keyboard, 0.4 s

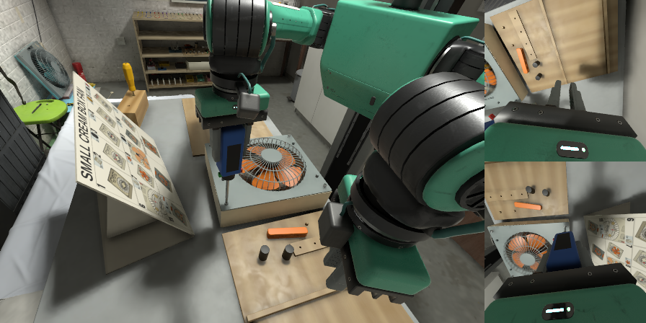R -3 269 328, -1 100 -1, -92 -1 -39, 42. L 144 286 119, 0 100 0, -16 0 -99, 18. Base. Camera 1302, 5 66 75, 100 -8 0

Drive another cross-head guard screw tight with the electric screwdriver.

R> r5 s1 j1 x10
